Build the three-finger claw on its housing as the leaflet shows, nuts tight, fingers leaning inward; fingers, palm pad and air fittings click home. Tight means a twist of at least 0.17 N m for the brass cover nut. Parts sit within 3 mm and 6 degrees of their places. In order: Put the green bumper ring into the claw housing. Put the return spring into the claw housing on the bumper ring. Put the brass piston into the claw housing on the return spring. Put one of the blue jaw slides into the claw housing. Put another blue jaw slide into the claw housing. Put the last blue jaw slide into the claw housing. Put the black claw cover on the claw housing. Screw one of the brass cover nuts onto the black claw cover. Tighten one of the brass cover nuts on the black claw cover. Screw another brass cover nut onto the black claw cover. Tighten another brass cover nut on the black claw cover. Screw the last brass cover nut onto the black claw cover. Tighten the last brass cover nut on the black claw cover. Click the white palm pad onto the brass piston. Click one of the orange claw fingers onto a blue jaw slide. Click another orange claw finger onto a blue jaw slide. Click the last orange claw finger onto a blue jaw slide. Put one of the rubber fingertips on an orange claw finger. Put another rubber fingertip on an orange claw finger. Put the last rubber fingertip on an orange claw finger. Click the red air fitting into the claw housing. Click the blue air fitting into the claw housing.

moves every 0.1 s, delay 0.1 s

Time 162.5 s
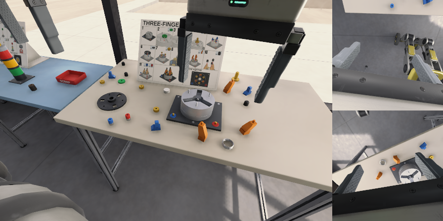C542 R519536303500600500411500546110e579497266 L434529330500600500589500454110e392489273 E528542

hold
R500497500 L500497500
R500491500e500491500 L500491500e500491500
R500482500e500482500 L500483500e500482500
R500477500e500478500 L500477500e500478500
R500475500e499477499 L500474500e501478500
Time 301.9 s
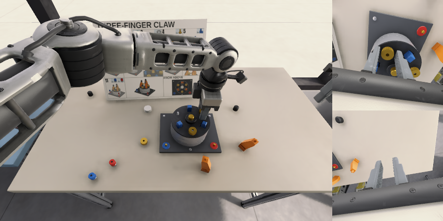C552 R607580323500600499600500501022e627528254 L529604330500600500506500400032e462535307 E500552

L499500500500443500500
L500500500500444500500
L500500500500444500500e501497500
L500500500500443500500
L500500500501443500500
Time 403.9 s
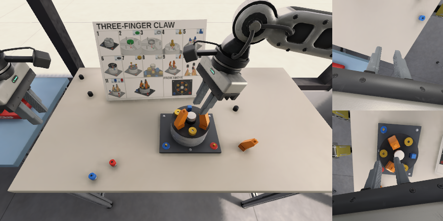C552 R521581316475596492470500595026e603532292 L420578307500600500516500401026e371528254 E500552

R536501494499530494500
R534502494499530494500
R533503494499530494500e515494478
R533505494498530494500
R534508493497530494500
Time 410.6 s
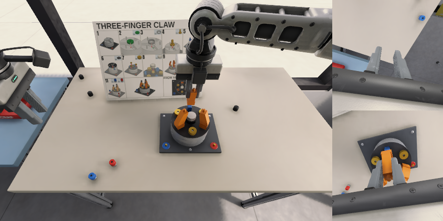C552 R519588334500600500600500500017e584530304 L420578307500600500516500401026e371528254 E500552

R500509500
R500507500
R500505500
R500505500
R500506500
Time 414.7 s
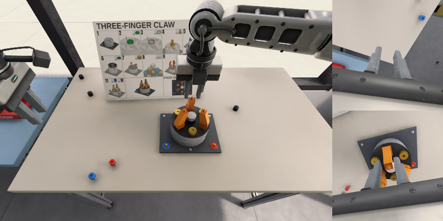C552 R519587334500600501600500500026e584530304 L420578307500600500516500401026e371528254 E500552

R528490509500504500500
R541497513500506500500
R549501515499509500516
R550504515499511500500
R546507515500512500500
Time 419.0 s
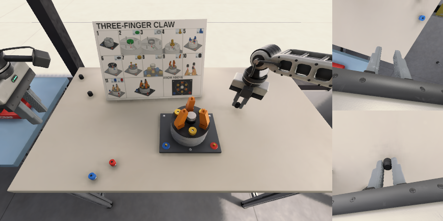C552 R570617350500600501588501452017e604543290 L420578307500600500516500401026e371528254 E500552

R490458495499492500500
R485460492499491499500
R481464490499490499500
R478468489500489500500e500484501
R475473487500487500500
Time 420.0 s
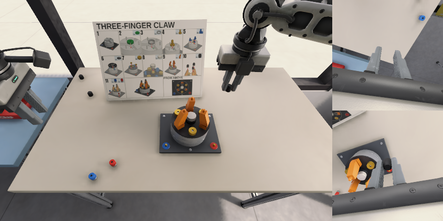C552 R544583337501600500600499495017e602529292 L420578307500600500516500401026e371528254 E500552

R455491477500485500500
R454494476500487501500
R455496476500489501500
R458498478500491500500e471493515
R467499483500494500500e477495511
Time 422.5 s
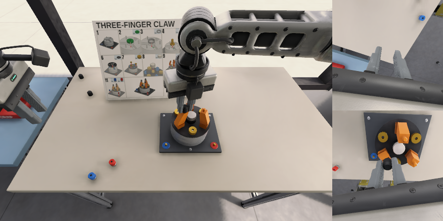C552 R512587320500600501596500526018e582529304 L420578307500600500516500401026e371528254 E500552

R500501500
hold
hold
R500501500500500500510
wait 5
R502490500500501500500 L500492500
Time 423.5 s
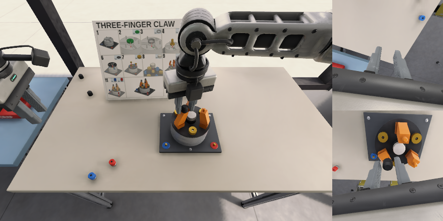C552 R512587320500600501596500526028e582530304 L420578307500600500516500401026e371528254 E500552

R505480499500503500500 L500482500500499500500
R512475497500505500500 L500474500500498500500
R519474496500506500500 L500470500500497500500
R527477496500507500500 L500475500
R533480494499509500500 L500484499
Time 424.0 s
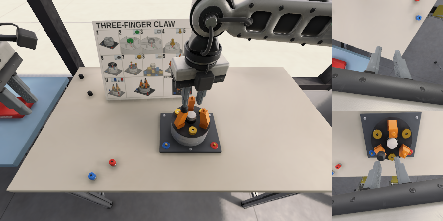C552 R517577319500600501598500520028e587525302 L420567307500600500519500402026e372526255 E500552

R538484492499512500500 L500492500
R543487492500514500500
R548489491500517500500
R552491490499519499500e538497462
R555494489499518499500
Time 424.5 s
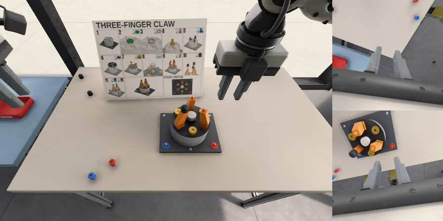C552 R539569315499600501600501495028e606522288 L420563307500600500519500402026e372525256 E500552

R556496489499516500500
R554498489499513500500
R548500491500510499500
R536501493500506499500
R523501495500503500500 L500500500
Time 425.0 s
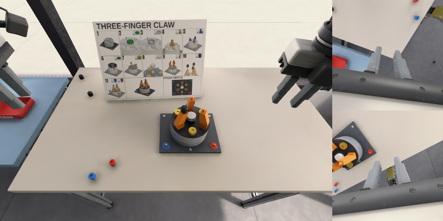C552 R569567309499600500594501467028e623525263 L420563307500600500519500402026e372525256 E500552

R511500498
R503500500
L500500500
hold
hold
B498500505
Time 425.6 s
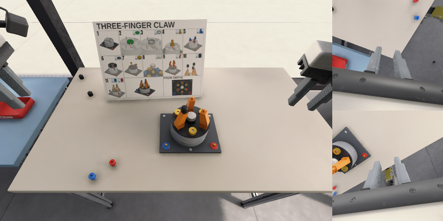C552 R575568308499600500594501465028e625526257 L420563307500600500519500402026e372525256 E500552

B494500515
B490500526
B486500536
L499500499 B482499545
B478499553
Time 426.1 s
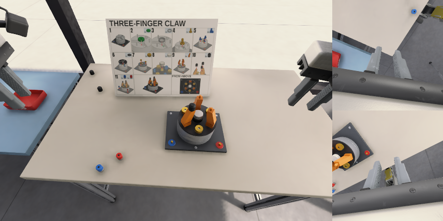C552 R575568308499600500594500465028e625526257 L420563307500600500519500402026e372525256 E500552

R500499500 L500500499500499500500 B475499561
L500500499 B473498567
R499500501 L499500499 B472498571
B471498575
B470498577
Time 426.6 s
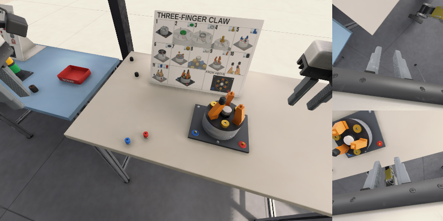C552 R575567308500600500594500465028e624526260 L420563307500600500520500402026e371525250 E500552

B469498578
B469498577
B470498574
B472498570
B474498565
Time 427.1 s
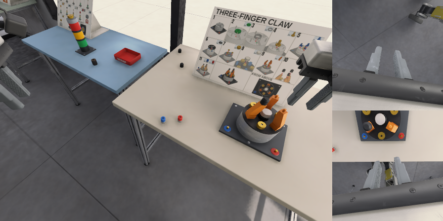C552 R575568308500600500594500465028e625526258 L420563306500600500520500402026e372525255 E500552

B477498559
B480499551
R501500500 L501500501 B483499542
B487500533
B491500523
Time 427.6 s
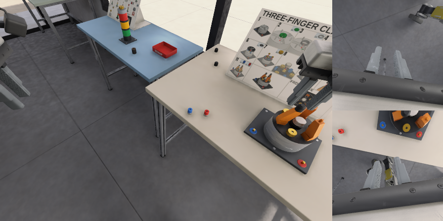C552 R575567308500600500594500465028e625526258 L420563307500600500520500402026e372525256 E500552

B495500513
R501500500 L501500501500501500500 B501500505
L501500501 B510500506
B521500513
B531501521
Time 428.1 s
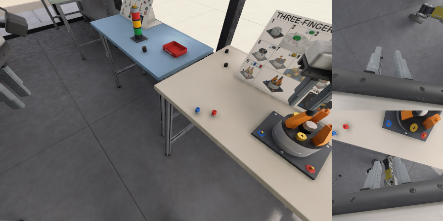C551 R575567308499600500594501465028e625526258 L420563307500600501519501402026e372525256 E500552

R499501502 B541501528
B549501534
B556502538
B561503541
B564503543
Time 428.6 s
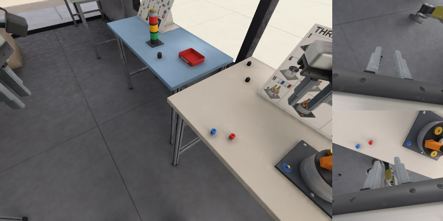C552 R575567308499600500594501465028e625526258 L420563307500600500519500402026e371525256 E500552

L499500500 B564502544
B563502543
B559502540
B554502537
B548502532
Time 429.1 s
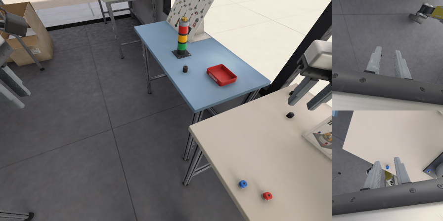C552 R575568308499600500594500465028e625526257 L420563307500600500519500402026e372525255 E500552

L500500499 B539501527
B529501520
B519500513
hold
L501499499 B501500498
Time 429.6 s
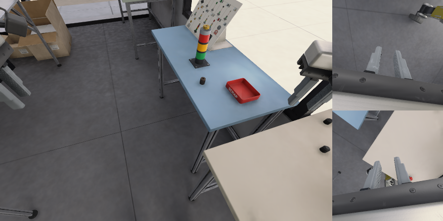C552 R575568308500600500594500465028e625526257 L420563307500600500519500402026e372525255 E500552

B499500492
L500500500 B500500486
B500500479
R501500500500501500500 B501500473
R501500499 L501500500 B501500468
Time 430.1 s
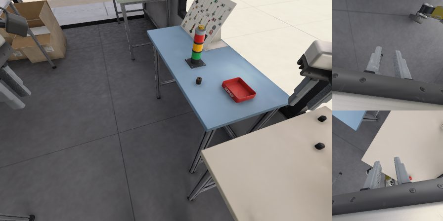C552 R575567308500600500594500465028e626526256 L420563307500600500519500402026e372525257 E500552

B500500462
B500500457
R500500499 B500500452
B500500447
B500500442
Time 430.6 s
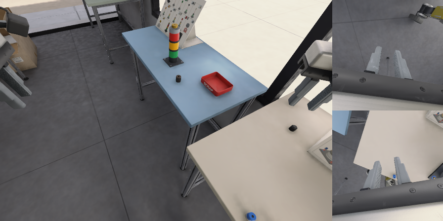C552 R575567308500600500593500464028e625526257 L420563307500600500519500402026e372525256 E500552

B500500437
R501500500 B500500433
B500500430
L501500501 B500500427
R500500499 B500500425
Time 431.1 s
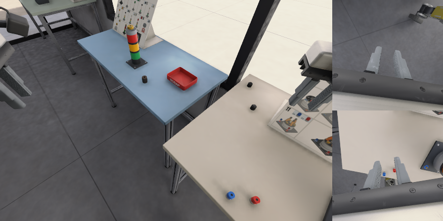C552 R575567308499600500593501464028e626526254 L420563307500600500519500402026e373525260 E500552

L500500500 B500500422
B500500420
B500500418
B500500418
B500500417
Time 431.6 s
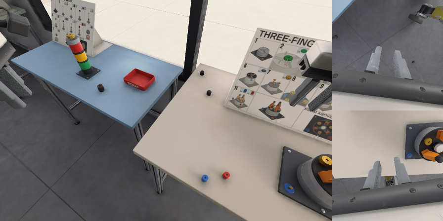C552 R575567307499600500593501464028e627526253 L420563307500600500519500402026e373525260 E500552

B500500417
B500500417
B500500418
B500500419
B500500421
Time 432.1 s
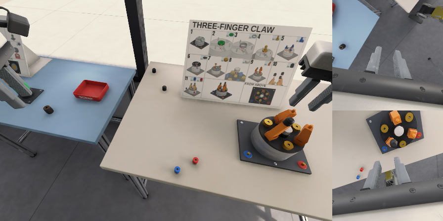C552 R575568307499600500593501464028e626526257 L420563307500600500519500402026e372525256 E500552

B500500424
B500500426
B500500429
B500500433
B500500437
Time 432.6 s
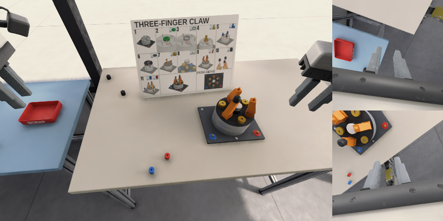C552 R575567307499600500593501464028e626526254 L420563307500600500519500402026e373525260 E500552

B500500440
B500500445
B500500450
R499500501 B500500455
B500500460
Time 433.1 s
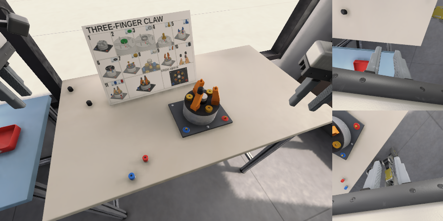C552 R575568307499600500593501464028e625526257 L420563307500600500519500402026e372525256 E500552

B500500466
L499500499 B500500471
B500500477
B500500483
B500500490
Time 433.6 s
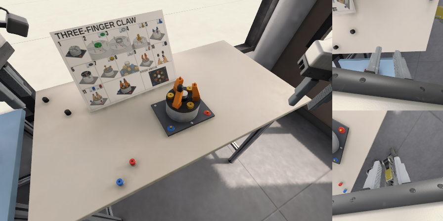C552 R575568308499600500593501464028e625526257 L420563307500600500519500402026e372525256 E500552

hold
hold
hold
hold
L493500507500497500500
